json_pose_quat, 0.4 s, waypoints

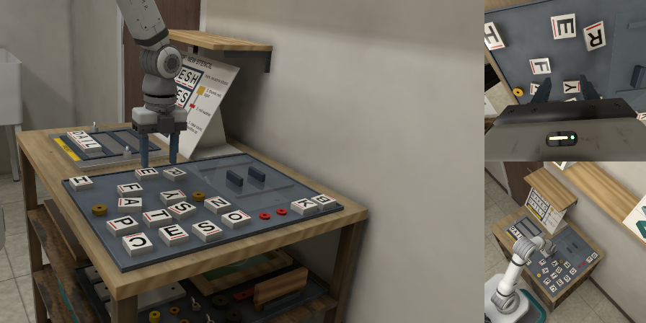R 511 57 87, 0 1 -100, 99 -13 0, 56. Base. Camera 72 -747 434, 61 71 -35, 78 -62 9
{"arm": {"position": [0.511, 0.057, 0.087], "rotation": [0.001, -0.750, -0.661, -0.004], "gripper": 0.056}, "base": [0.000, 0.000, 0.000]}

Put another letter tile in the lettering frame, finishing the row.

{"arm": {"position": [0.518, 0.004, 0.062], "rotation": [-0.003, -0.753, -0.658, -0.001]}}
